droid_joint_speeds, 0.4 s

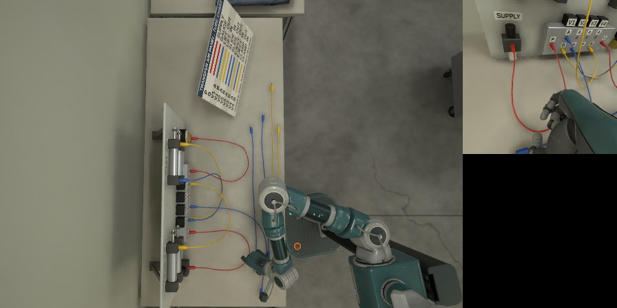R joints 97 36 -115 129 -130 83 -21, 458 -42 97, 17 39 -91, 65 -73 -19, 12, tips 18 28 106, 17 66 108, 7 44 74, -10 40 66, -21 39 60. Torso joints 723. Camera 467 -437 1320, -1 -7 -100, -98 18 0

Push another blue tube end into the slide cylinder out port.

[-0.16, -0.63, -0.08, -0.15, -0.37, 0.03, -0.02, 0.87, 0.000, 0.000, 0.000, 0.000, 0.000, 0.000, 0.000, 0.000, 0.000, 0.000, 0.000, 0.000, 0.000, 0.000, 0.000, 0.003]
